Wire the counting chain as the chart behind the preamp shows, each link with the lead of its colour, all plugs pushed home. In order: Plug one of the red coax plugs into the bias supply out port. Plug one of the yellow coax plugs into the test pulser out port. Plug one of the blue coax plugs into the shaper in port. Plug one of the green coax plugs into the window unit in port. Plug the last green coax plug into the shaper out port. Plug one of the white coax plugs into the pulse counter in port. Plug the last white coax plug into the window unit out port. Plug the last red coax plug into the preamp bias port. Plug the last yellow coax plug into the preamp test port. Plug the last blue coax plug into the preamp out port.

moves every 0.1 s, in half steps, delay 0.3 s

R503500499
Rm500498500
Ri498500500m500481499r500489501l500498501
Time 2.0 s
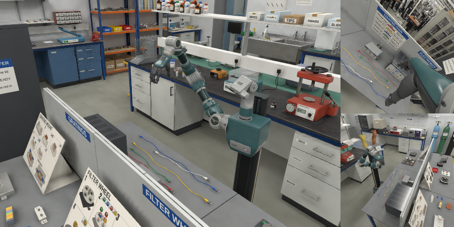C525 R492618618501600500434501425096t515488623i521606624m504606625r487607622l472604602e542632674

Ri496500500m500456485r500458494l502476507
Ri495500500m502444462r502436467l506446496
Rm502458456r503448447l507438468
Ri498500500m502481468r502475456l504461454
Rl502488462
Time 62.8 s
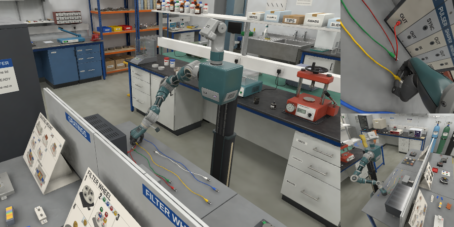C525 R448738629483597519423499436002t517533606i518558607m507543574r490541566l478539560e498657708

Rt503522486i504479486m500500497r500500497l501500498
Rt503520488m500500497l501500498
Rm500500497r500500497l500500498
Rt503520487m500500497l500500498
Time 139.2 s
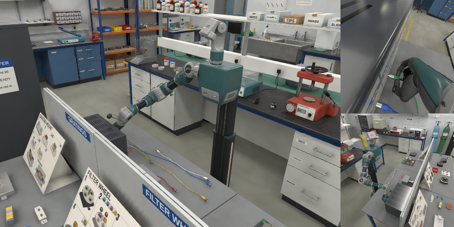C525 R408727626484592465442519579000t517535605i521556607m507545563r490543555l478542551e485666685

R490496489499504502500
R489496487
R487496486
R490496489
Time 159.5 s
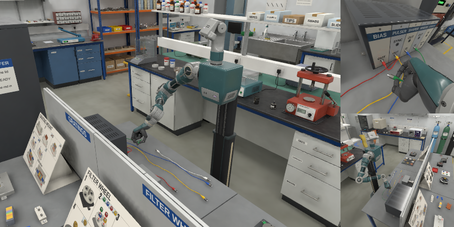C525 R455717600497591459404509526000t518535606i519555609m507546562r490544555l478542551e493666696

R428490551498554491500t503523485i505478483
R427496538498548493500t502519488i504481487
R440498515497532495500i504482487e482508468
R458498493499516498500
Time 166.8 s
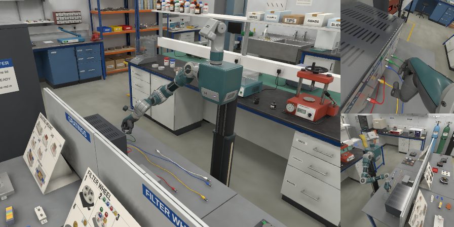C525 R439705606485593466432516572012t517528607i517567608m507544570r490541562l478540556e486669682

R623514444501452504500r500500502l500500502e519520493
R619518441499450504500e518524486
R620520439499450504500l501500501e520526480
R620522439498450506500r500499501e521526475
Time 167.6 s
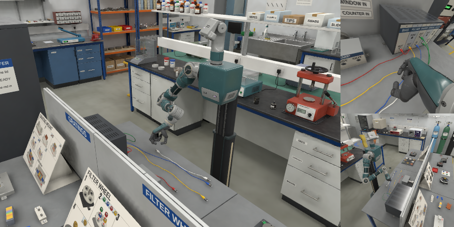C525 R492710582505592462401509508011t517529607i518566608m507544574r490541566l479539559e494678678

R615528434497450503500e519524451
R612532431495450503500e518522447
R609536428495450503500e516518442
R605540427495450503500e515514438
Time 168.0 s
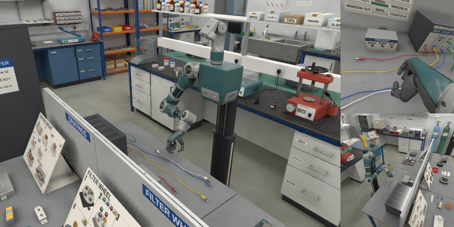C525 R517715568517592464404506471011t517529607i518566608m507544574r490540566l479540559e499684669

R596538429496454501500e513510437
R584536436496460499500e510506441
R565526451496468499500e507502452
R544518466496478499500e504502468
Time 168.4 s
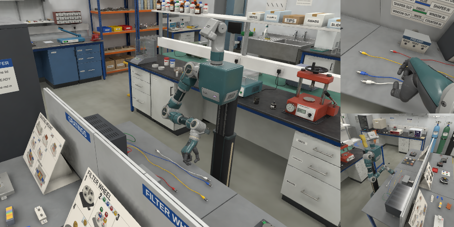C525 R540723553526591469421502438011t517529607i518566608m507544574r490540566l479540559e503689656

R521510483498490499500
R507504496
hold
R502500501500500500500
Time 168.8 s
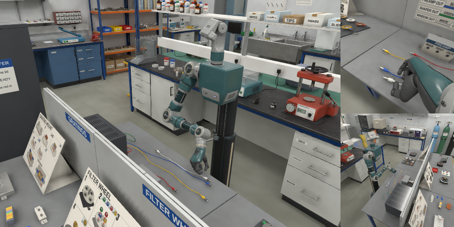C525 R553728543533591473436500423011t517529607i518566608m507544574r490540566l479540559e505690645

R503502497
R509512490500498500500
R516522486500496500500
R517528492
R513526499
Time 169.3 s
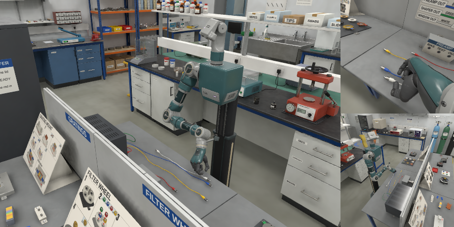C525 R553728543533591473436500423011t517529607i518566608m507544574r490540566l479540559e506690644

R509518505
R508510508
R510504509
R510502509
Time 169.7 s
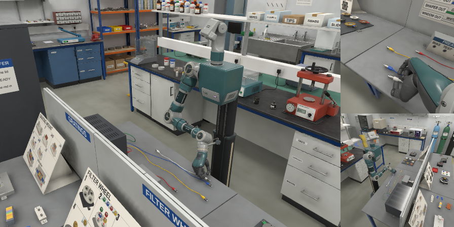C525 R556733541533591474438500422011t517529607i518566608m507544574r490540566l479540559e508691643

R507510506
R503518503e498498499
hold
R502504499
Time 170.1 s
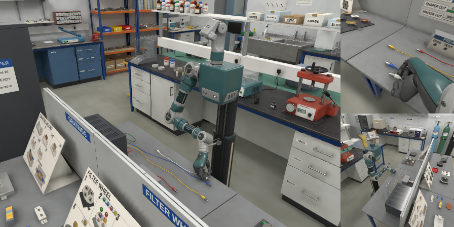C525 R557735543533590474438500422011t517529607i518566608m507544574r490540566l479540559e509692645

hold
Rt500505500i500495500
hold
Ri501495500
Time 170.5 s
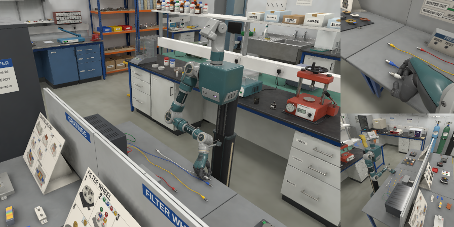C525 R557737544533590473438500422011t518529606i518566608m507544574r490540566l479540559e509691645

Ri501495500
Ri501495500
Rt499501500i500495500
Rt499502500i500495500
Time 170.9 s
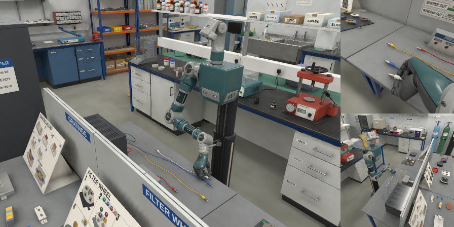C525 R557737544533590473438500422005t518532606i518562608m507544574r490540566l479540559e509691645

Rt500503499i500496498
Rt502513493i503487492m500500498r500501498l500500498
Rt503522486i505480485m500500497r500500497
Rt503524485i505478484m500500497l501500497
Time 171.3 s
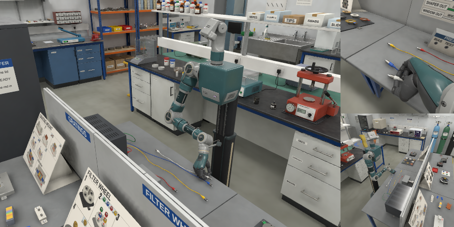C525 R557737543533590473438500422002t517534606i518557608m507544574r490540566l479540559e509691645

Rt503523485m500500497r500500497
Rm500500497r500500497l501501498
Rt503523484i505478483m500500497l500500498
Rm500500497r500500497l500500498
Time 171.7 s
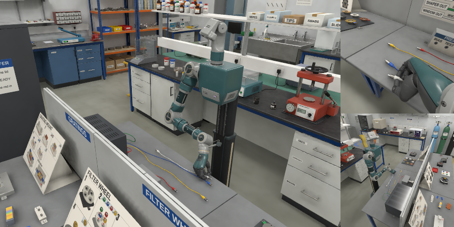C525 R557737543533590473438500422000t518535606i519556607m507544572r490540564l479540557e509691645

hold
Rt503524484i505477483m500500497r500501497l500501498
hold
Rm500500497r500501498l500501498
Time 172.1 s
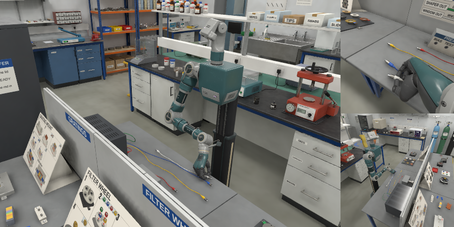C525 R557737544533590473438500422000t518536606i519556608m507544568r490540560l479540555e509691645

hold
R502498501
R502484501t504524483m500501499r500501499l500501499
R500470500500504500500t503523484i505477483
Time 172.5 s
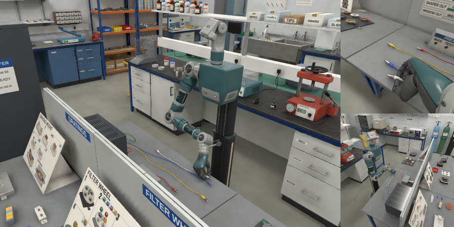C525 R557737544533590473437500422000t517536606i519556608m507544565r490541558l478541552e509691645

R492462500500512500500t503519488i504481487m500501499r500501499l500501499
R479458503500524500500t502515491i503484490m500501498r500501498l500501498
R464452505500540500500t501512494i502487493l500500499e522508504
R450450507499552502500t502513493i503486492m500501500r499501499e529510501
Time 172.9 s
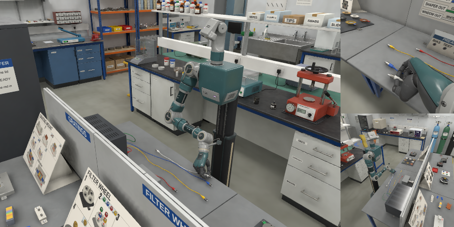C525 R557734544533591473437500423000t517536606i519556608m507544563r490542556l478542551e509691645

R443448513499556502500t502516491i503484490m500500501
R436452530500554500500t503519488i503482488r499501501l501500501
R429462549500548500500t503521486i504480486
R422474568499540502500t503523484i505479484e490498551
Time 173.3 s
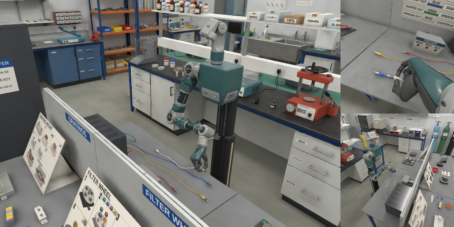C525 R551725544527590467422500438000t517536607i520556609m507545561r490543555l478542550e513693646

R419484584499532502500t504525482i506477482e473488569
R421492595499528502500e466480586
R422496597499524502500e467472593
R425496596502522501500e466464594
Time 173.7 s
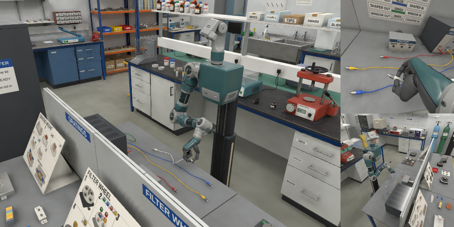C525 R535716552513590459404501471000t517536607i519555609m507545562r489543556l478542551e516694653

R425496594502522501500e466454594
R425496594499522502500t503524483i505478483e464446594
R425496594499522502500t503520487i504482487r500500499l500500499e464436594
R423496593500522500500t502516490i503485490m500500499r500501498e465426590
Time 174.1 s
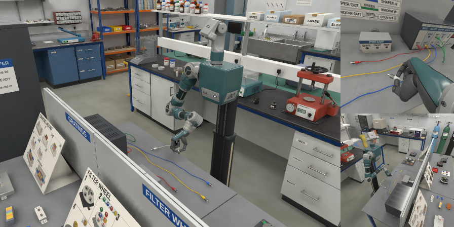C525 R515714574504590458400501492000t518536607i519555608m507545562r489543556l478542551e508688672

R423496593502522501500t501512493i502488493e464416586
R425496594501522502500r500501500e464406579
R425496594499522502500m500500501r500500501l500500501e462394573
R423496593500522500500
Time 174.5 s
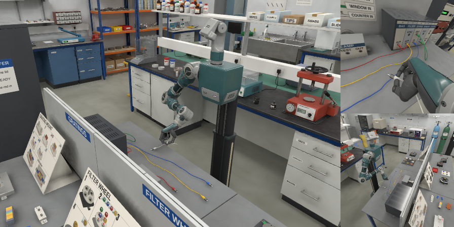C525 R498714595497590457400501509000t518536607i519555608m507545562r490543555l478542550e501674692

R423496593500522500500
R424494591499520502500t503513492
R426494592501520502500
R424494591502522501500
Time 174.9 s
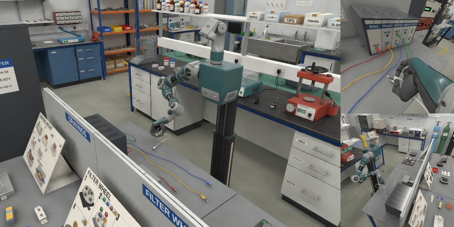C525 R481713616490590459403501525000t517535607i521555609m507545562r490544555l477542550e493653708

R424496591500522500500
R422496591500522500500
R419494586501522498500t503515491i500487491
R417494569501524496500t503517489i500485489
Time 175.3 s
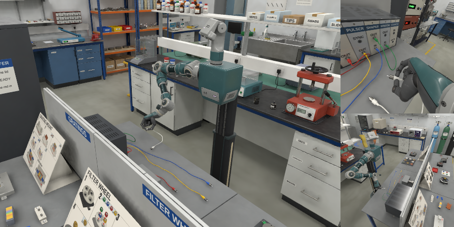C525 R466713634484590461408500538000t517535607i521555609m507545562r490544556l477542551e486626714

R414494541500524494500t504520487i502483488
R412494510498522491500t504522486i504481486
R411494484497522489500t504523484i505479484
R410496472495524488500t504525482i506478482
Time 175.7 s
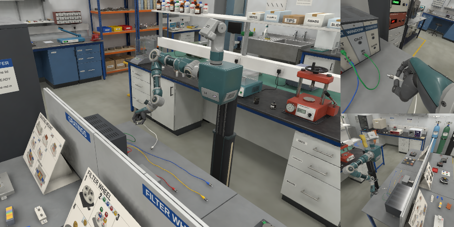C525 R446712655478591464417502555000t518535607i519555609m507545562r490544556l477542551e481606710

R409496469495524488500t503523484i505479484
R413496470495522488500t504525482i506478482e506616487
R417496469495520488500
R428496468494516490500
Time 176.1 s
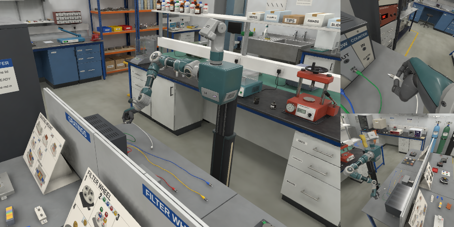C525 R426711653479591465428509568000t518536606i519555609m507545562r490544556l477542551e482615712

R448498469497510495500t503523484i505479484
R469498477
Rt502521486i504481486
R500498500t502516490i504485490m500500499r500500499l501500499
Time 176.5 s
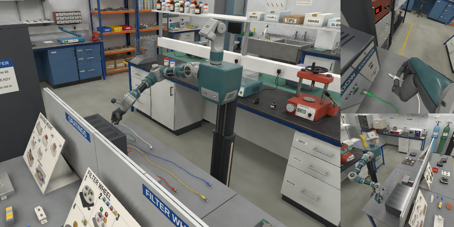C525 R408711647482592464439519577000t518536606i519555609m507545562r490544556l477542551e482638706

Rt501512493i502488493
Rl501500500
hold
hold
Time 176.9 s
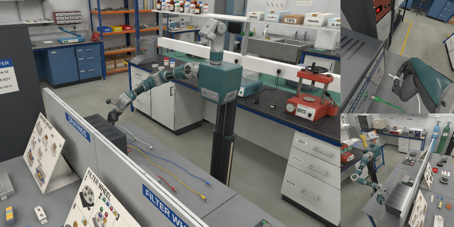C525 R403711643482592464440519578000t518536607i519555609m507545562r490544556l478542551e481643702

hold
hold
hold
R495496495506502491500
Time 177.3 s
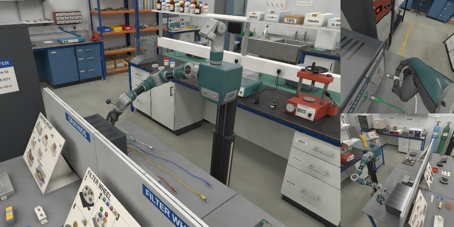C525 R403711644482592464440519578000t518535607i522555609m507545562r490544555l478542550e481643702

R487496488513502481500
R482496483514502477500t503515491i499487491m500500501r500500501
R486496484514502479500t503514492i499488492
R494496492509502488500
